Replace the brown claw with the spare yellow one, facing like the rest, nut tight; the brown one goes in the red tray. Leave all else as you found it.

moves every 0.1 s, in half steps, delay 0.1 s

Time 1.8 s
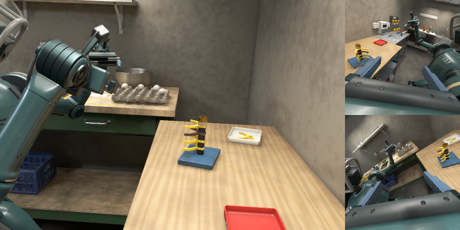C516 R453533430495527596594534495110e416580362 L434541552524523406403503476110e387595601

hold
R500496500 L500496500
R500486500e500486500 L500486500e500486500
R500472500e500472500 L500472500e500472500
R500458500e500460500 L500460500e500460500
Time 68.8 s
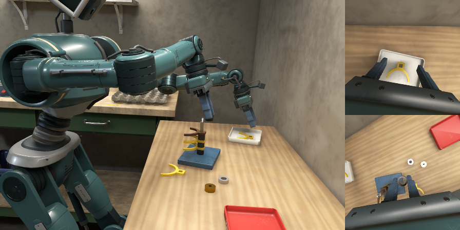C516 R531569476533594490471500404024e479528413 L590596567540591487470500405080e496560593

R502600471
R501606490
R502604498
R502604500
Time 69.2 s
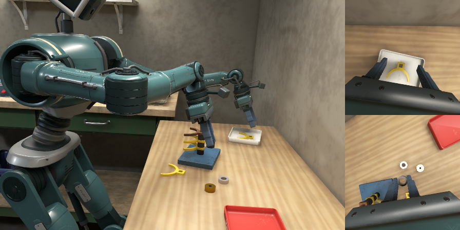C516 R532590470533594490471500404024e477539410 L590596567540591487470500405080e496560593

R500588500
R500568500
R500548500
R500534500
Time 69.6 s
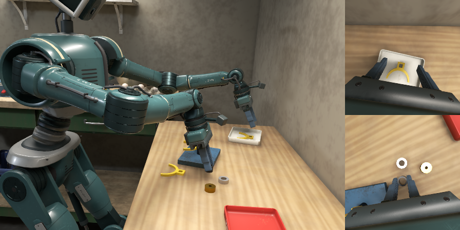C516 R532607470533594490471500404024e476547411 L590596567540591487470500405080e496560593

R500520500
R500508500
hold
hold
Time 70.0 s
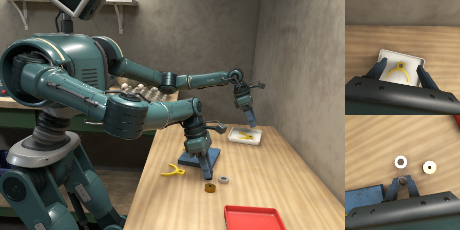C516 R532611470533594490471500404024e476548411 L590596567540591487470500405080e496560593

R500500500500500500524
hold
hold
R500500500
hold
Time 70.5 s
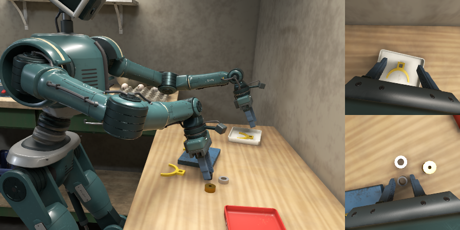C516 R532611470533594490471500404048e476548411 L590596567540591487470500405080e496560593

hold
R500492500
R500474500
R500450500e503470496
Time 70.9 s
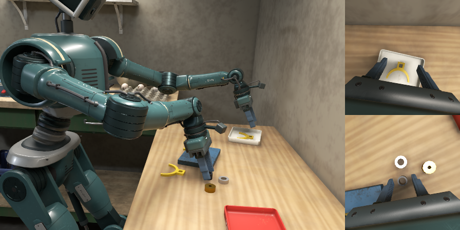C516 R532608470533594490471500404048e476547411 L590596567540591487470500405080e497560593

R500426500e503454492
R500410502e503454496
R499402504e504454499
R498404512e507454507
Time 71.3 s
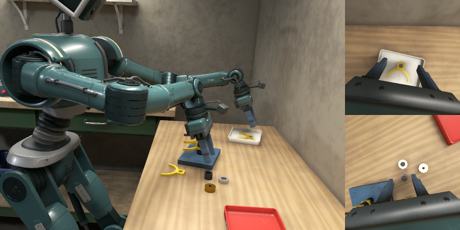C516 R532591471533594490471500404048e477538410 L590595567540591487470500405080e497560593

R497406527e513452518 Le500502500
R498416547
R495432569
R493454586
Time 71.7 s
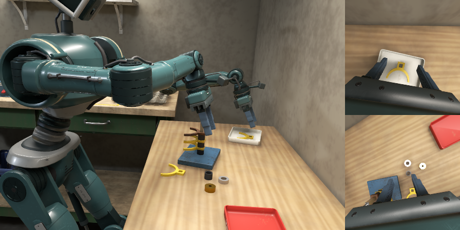C516 R531574480533594490471500404048e481529417 L590596567540591487470500405080e497560593

R494476594
R495492596
R494498594
R494500577
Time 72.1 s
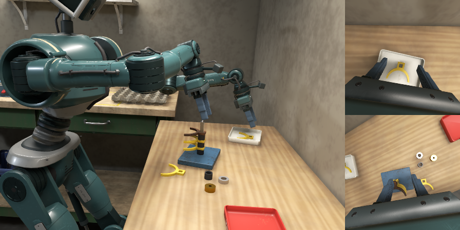C516 R529570499533594490471500404048e486527434 L590596567540591487470500405080e497560593

R495500555
R498500531
R500500512
hold
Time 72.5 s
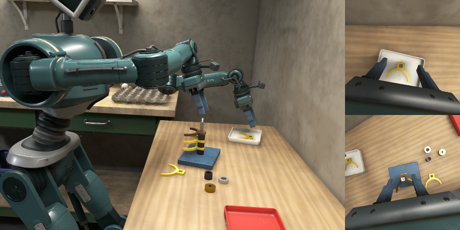C516 R529570507533594490471500404048e487526441 L590596567540591487470500405080e497560593

hold
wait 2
R500522502500500500494 L498518500500500500461
R500546502 L496538501
R500568500 L494556501
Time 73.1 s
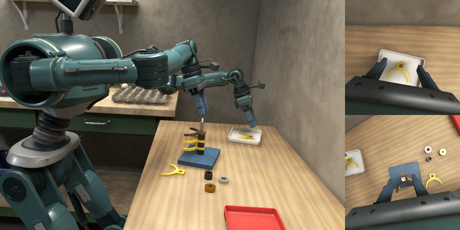C516 R529573507533594490471500404042e487529441 L590598567540591487470500405074e496562593

R500572500 L496560501500502500500
R500562500500502500500 L496550499
R500544500 L498536498
R500522500 L500518498
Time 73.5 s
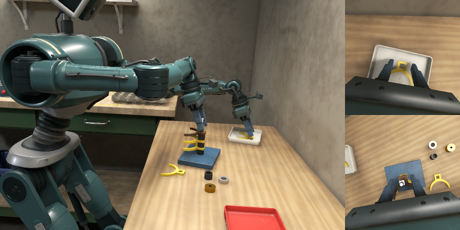C516 R529586507533594490470500405042e488535441 L589609567540591487469500405041e494566593

hold
R500500500 L500500500
hold
R500500500500500500460 L500500502500500500460
R500500500500500500460
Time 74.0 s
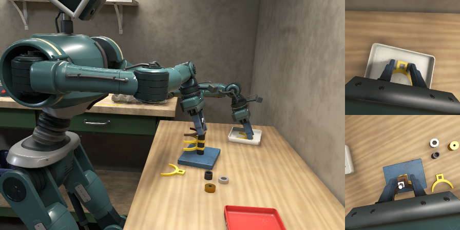C516 R529588507533594490470500405042e488535441 L589610567540591487469500405041e494566593

R500500500500500500462
hold
hold
hold
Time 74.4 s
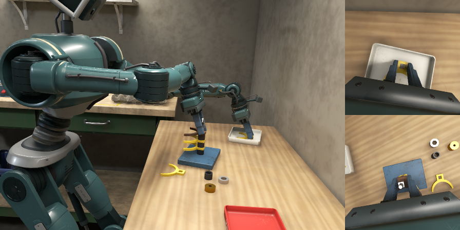C516 R529588507533594490470500405025e488535441 L589610567540591487469500405025e494566593

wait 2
R500484500503500504500 L498484498
R500466500503500508500 L495466495
R500444500 L491440493
R500430500 L489426491500498500500
R500424498500500502500 L489414491
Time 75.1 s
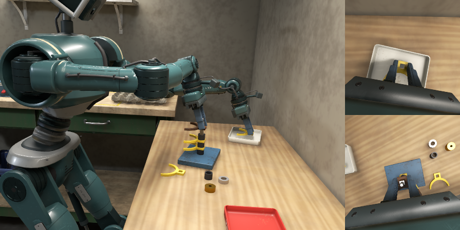C516 R529580507530595491470500405025e487531441 L588602566540590487469500405025e494563595

R502426488500498502500 L486408488
R510444456500496500500 L481408482
R520466425500494500500 L473412477
R527486400500492500500 L461424465
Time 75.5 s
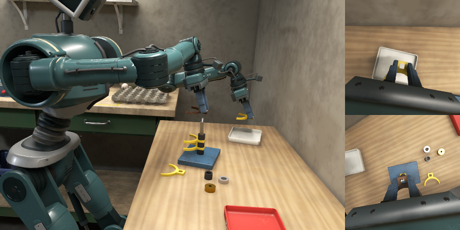C516 R530567502529595491472500404025e486525435 L584583563541590487470500405025e496557597

R528496393500490500500 L449436454e502494500
R528500391500490500500 L439456448
R528502393500490500500 L433472440
R528502393500490500500 L431488439
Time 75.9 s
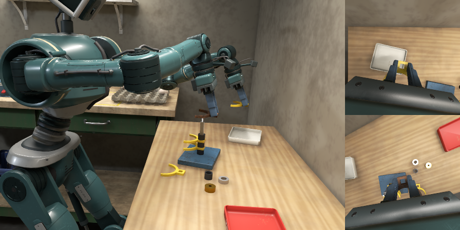C516 R536566479530595494479500402025e481526417 L573571553541590487470500405025e496557597

R528500393500490500500 L429498437498498502500
R528502393498490500500 L427502437
R528508393498492498500 L427502435e501508492
R528516393500492498500 L429502435e504496497
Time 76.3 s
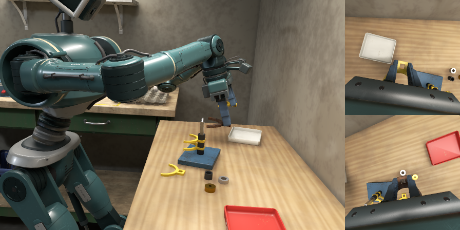C516 R542566457530595496486500401025e474528405 L558570540541591487471500404025e495559596

R528522393500492500500 L429500435e510476499
R527530398500494500500 L427502437e512470498
R527538400500494500500 L427500439e515468490
R525548404500494498500 L429502439e516474484
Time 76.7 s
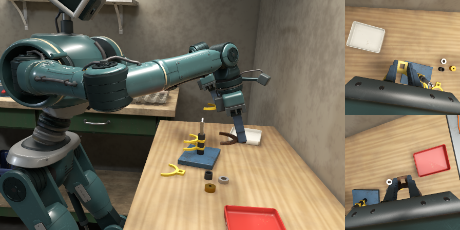C516 R548572436530595498491500400025e468532397 L543570526541591488471500404025e498554595

R526552406 L429500437e519466479
R524562410498498498500 L433500440e521458475
R523566416498498500500 L441500447e520454471
R520572423 L455502462e515460476
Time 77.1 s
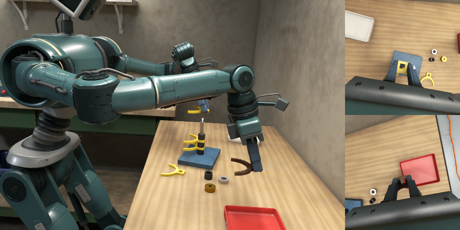C516 R554584416530595498494500400025e465537395 L529570514541591488471500404025e502546590

R517568433 L470500474e510478481
R513554450 L484500486e505494489
R510538468
R506520485
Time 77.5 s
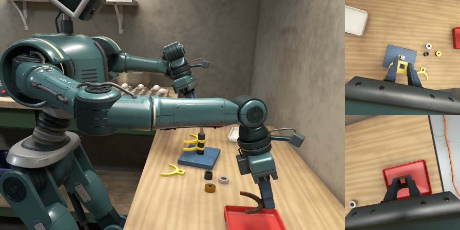C516 R557597403530595498494500400025e466542396 L524571509540591488471500404025e503543587

hold
hold
R500500500500498500500
R500500500
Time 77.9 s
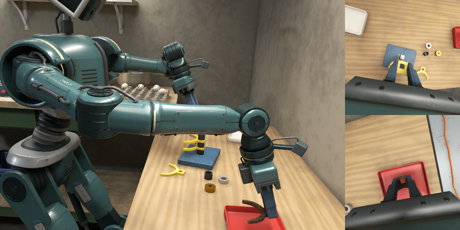C516 R558598402530595498495500400025e466543396 L524570509540591488471500404025e503543587

hold
hold
R498518502 L518500496
R499536504 L533504494
R499550506500498500500 L533514492
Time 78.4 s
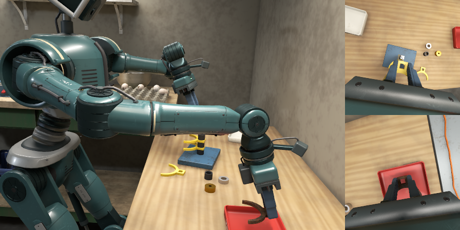C516 R557601403530595498495500400025e466544397 L526570508540591488471500404025e503543586

R499548504 L522524495
R498540502500498500500 L510530497
R500526500 L504530499
R500514500 L500528500
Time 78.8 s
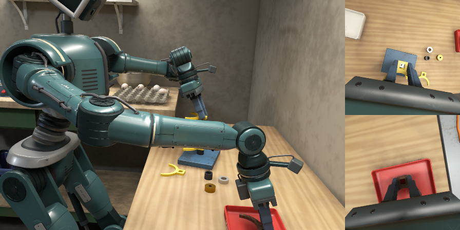C516 R557610403530595499497500400025e466548398 L530576507540591488471500404025e503546586

L500528500
L500538500
L500546500
L500542500
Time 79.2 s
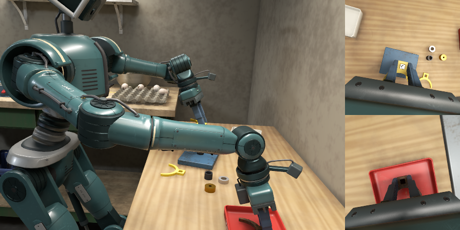C516 R557611403530595499497500400025e466548398 L530583507540591488471500404025e502550587

L500530500
L500516500
hold
hold
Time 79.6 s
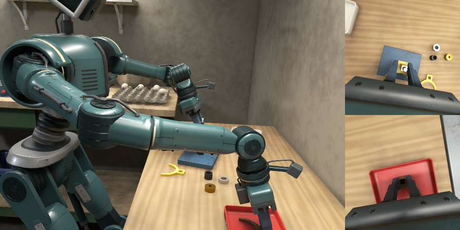C516 R557611403530595499497500400025e466548398 L530588507541591488471500404025e501552588

R500500500500500500522 L500502500500500500523
hold
hold
hold
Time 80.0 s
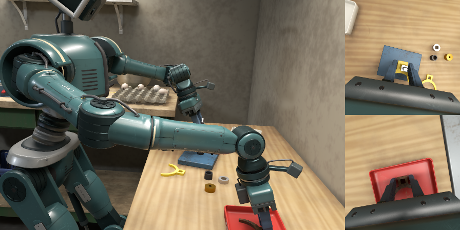C516 R557611403530595499497500400045e466548398 L530588507541591488471500404038e501552588

hold
hold
R500496500 L500496500
R500480500 L500480500
R500456502 L500462500
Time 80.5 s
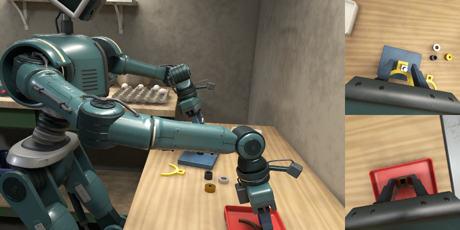C516 R557610403530595499497500400047e466548397 L530588508541591488471500404048e502551588

R499426504500502500500 L500440500
R495410511500504500500 L501426506
R485418538500508498500 L508432529
R473444570500510500500 L514450559
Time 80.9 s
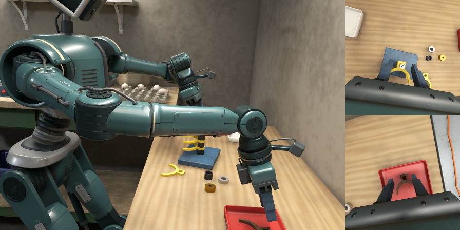C516 R557594405531595498495500400047e465541395 L530575508541590487471500404048e503545588

R466474593500510500500 L519470584
R463498604500510500500 L523486596
R462512606502510498500 L524494602
R460512608502510498500 L524496604
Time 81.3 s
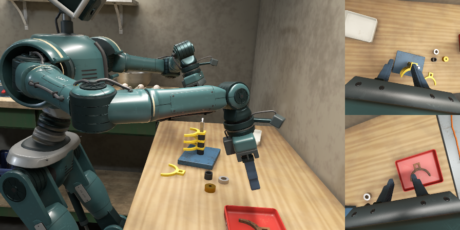C516 R549590424531595495487499401047e464540394 L534569526541591487471500404048e495543605

R462510606500510500500e519502520 L524494602
R462510606500510500500e526498527 L524496602
R462514606500510500500 L524496604
R461516604500510498500 L524494602
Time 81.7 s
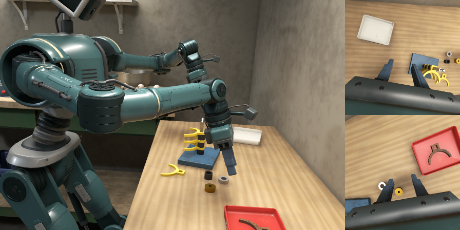C516 R541592446533594493480500402047e469541399 L539568548540591487471500404048e482541620

R465524598500510498500 L523494594
R466532591500508498500 L522496588
R475530570500508498500 L515496569
R484522545500506498500 L510498547
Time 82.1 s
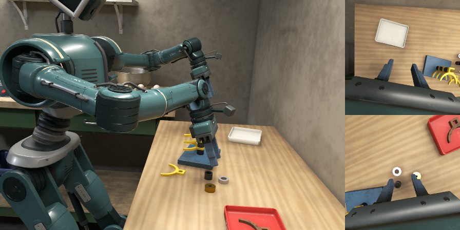C516 R533597466534594490474500404047e475544408 L543567567541590487471499404048e472540628

R493512521 L505498524
R497506506
hold
hold
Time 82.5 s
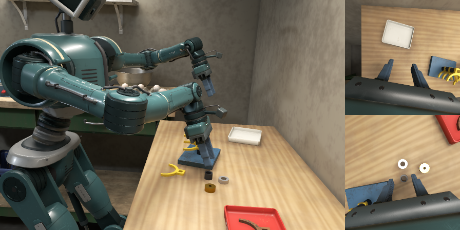C516 R532599470534593490471500404047e476545410 L544566571541590487471499404048e471539629

hold
R500514500500502500493
R500528498
R500542498500500500500
R500544498
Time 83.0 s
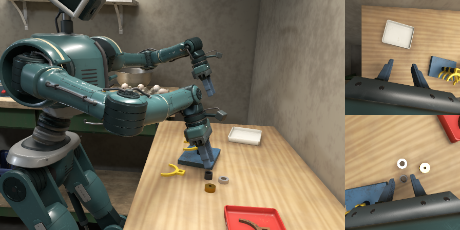C516 R532603470534593489471500404040e476548410 L544566571541590487471500404048e471539629

R500538500
R500528500
R500516500
hold
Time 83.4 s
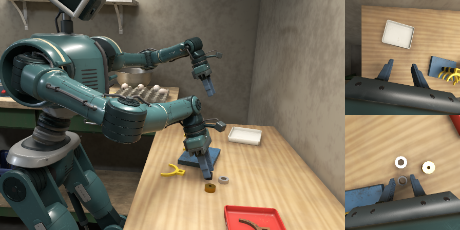C516 R532610470534593489471500404040e475551411 L544566571541590487471500404048e471539629

hold
R500500500500500500460
hold
hold
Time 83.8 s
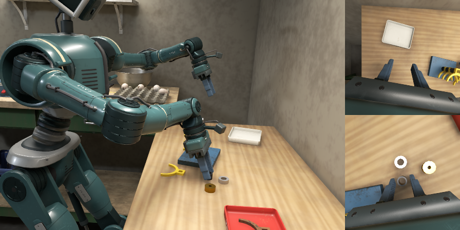C516 R532611470534593489471500404029e475551411 L544566571541590487471500404048e471539629

hold
hold
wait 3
R500482502
R501460504
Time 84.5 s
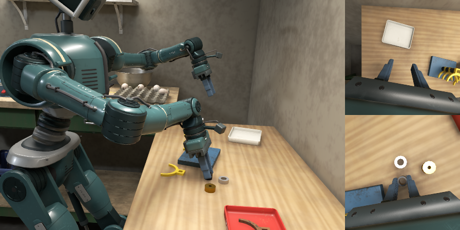C516 R532610470534593489471500404024e475550411 L544566571541590487471500404048e471539629

R499434504
R497416506
R499402508e508448499
R498398512500500500500e511444507
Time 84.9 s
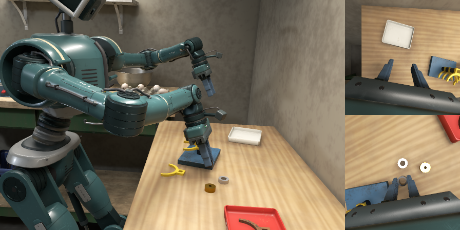C516 R532596471534593490471500404024e477542411 L544566571541590487471500404048e471539629

R495402523
R491406538
R488422558
R484440577
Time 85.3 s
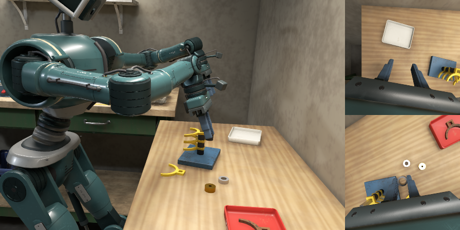C516 R530575477534593490471500404024e480533416 L544566571541590487471500404048e471539629

R482464591
R481482597
R480496595
R481500587
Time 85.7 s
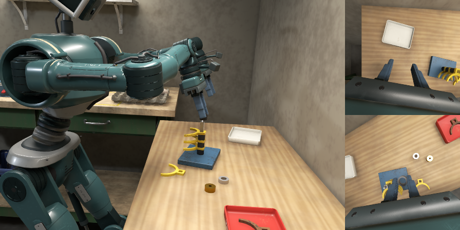C516 R526569496534593489471500404024e486529433 L544566571541590487471500404048e471539629

R487502566
R492502543
R495500523
R499500508
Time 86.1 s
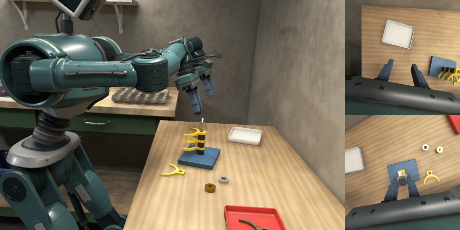C516 R523569508534593489471500404024e487528442 L544566571541590487471500404048e471539629

hold
hold
hold
R513502494
R527504490
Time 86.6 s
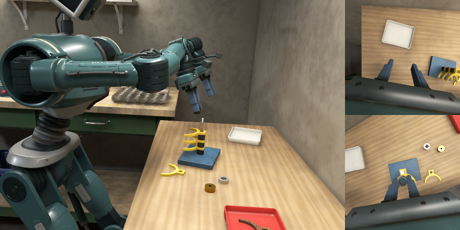C516 R524569509534593490471500404024e487529442 L544566571541590487471500404048e471539629

R527514490
R518526496
R510532499
R504530499
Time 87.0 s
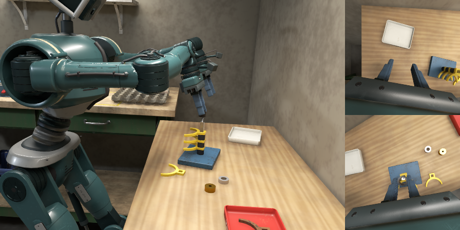C516 R528573507534593489471500404024e488531442 L544566571541590487471500404048e471539629

R500526500
R500524500
R500532500
R500540500
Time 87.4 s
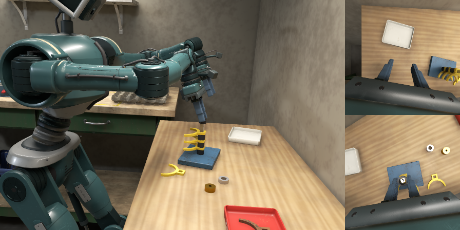C516 R529578507534593490471500404024e488534441 L544566571541590487471500404048e471539629

R500536500
R500526500
R500516500
hold
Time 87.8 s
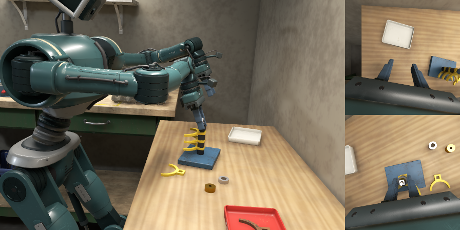C516 R529585507534593490471500404024e487537441 L544566571541590487471500404048e471539629

hold
R500502500500500500524
hold
R500500500
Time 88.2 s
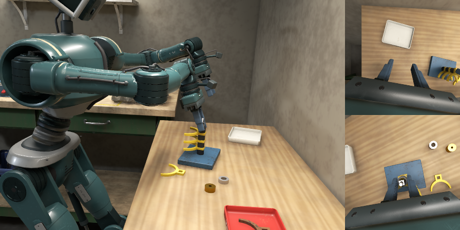C516 R529585507534593489471500404033e487537441 L544567571541590487471500404048e471539629

hold
hold
hold
R500490500
R500472500
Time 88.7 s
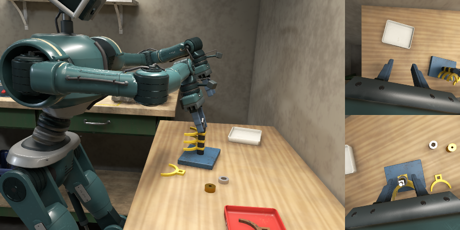C516 R529585507534593490471500404048e487537441 L544566571541590487471500404048e471539629

R497450496
R495432493
R484436472
R466460444500500502500
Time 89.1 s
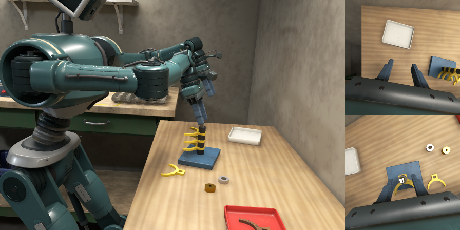C516 R528574506535593490471500404048e487531439 L544566571541590487471499404048e471539629

R453486420 L500500500
R448500410500500502500
R448516412501500504500e465490404
R450536416e460492409
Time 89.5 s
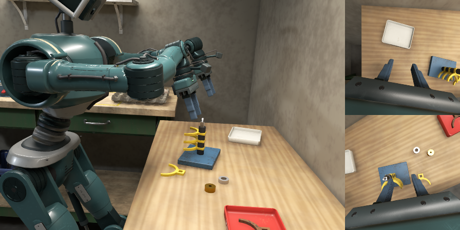C516 R519571490534594490471500404048e482530420 L544566571541590487471499404048e471539629

R458560431 Le500496500
R472584455501500504500
R485594476
R494598489
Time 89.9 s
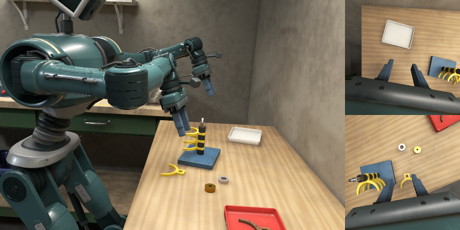C516 R511585477532594491471500404048e476536409 L544566571541590487471499404048e471539629

R499582496
R500560500
R500534500
R500514500
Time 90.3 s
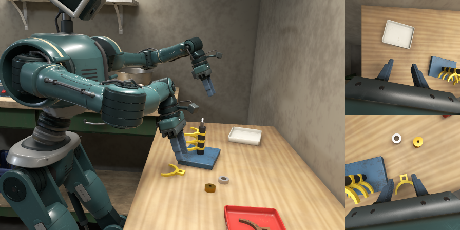C516 R511600477532594490471500404048e476543409 L544566571541590487471500404048e471539629

R500504500
hold
R500500500500500502500
hold
